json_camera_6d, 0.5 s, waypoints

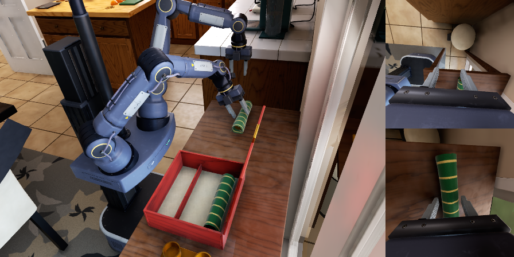R 208 -67 1159, 52 77 38, 77 -22 -60, 55. L 216 -268 1252, 10 78 62, 92 17 -35, 53. Base. Camera 719, -9 -78 -62
{"right": {"position": [0.208, -0.067, 1.159], "rotation": [0.378, -0.602, 0.703, 0.769, -0.220, -0.601], "gripper": 0.055}, "left": {"position": [0.216, -0.268, 1.252], "rotation": [0.376, -0.603, 0.703, 0.922, 0.165, -0.351], "gripper": 0.053}, "base": [0.000, 0.000, 0.000]}

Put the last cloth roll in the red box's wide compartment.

{"right": {"position": [0.210, -0.063, 1.161], "rotation": [0.373, -0.606, 0.703, 0.771, -0.219, -0.598], "gripper": 0.033}, "left": {"position": [0.216, -0.268, 1.251], "rotation": [0.374, -0.607, 0.701, 0.922, 0.163, -0.351], "gripper": 0.053}, "base": [0.000, 0.000, -0.001]}
